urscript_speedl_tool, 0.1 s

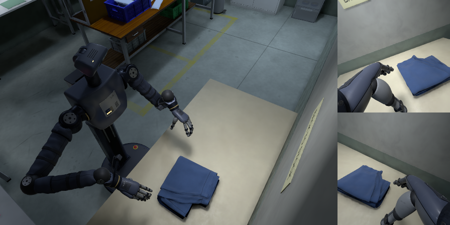R -211 1087 420, 27 93 24, 86 -12 -50, 96, tips 15 -13 123, 21 101 126, 3 106 125, -13 107 122, -27 102 104. L -3 1087 750, -9 93 -35, -85 12 51, 96, tips 15 13 123, 21 -105 125, 4 -106 125, -13 -106 122, -28 -104 102. Base. Camera 2147, -5 77 64, 100 7 0

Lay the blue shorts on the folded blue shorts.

speedl(in_tool([0.000, 0.000, 0.000, 0.03, 0.00, 0.04]), a=5) # right
rq_move(1) # right
set_thumb([0.000, 0.000, 0.000]) # right
set_index([0.000, 0.000, 0.000]) # right
set_middle([0.000, 0.000, 0.000]) # right
set_ring([0.000, 0.000, 0.000]) # right
set_little([0.000, 0.000, 0.000]) # right
speedl(in_tool([0.000, -0.004, -0.004, -0.03, -0.01, -0.01]), a=5) # left
rq_move(1) # left
set_thumb([0.000, 0.000, 0.000]) # left
set_index([0.000, 0.000, 0.000]) # left
set_middle([0.000, 0.000, 0.000]) # left
set_ring([0.000, 0.000, 0.000]) # left
set_little([0.000, 0.000, 0.000]) # left
set_base([0.000, 0.000, 0.00])
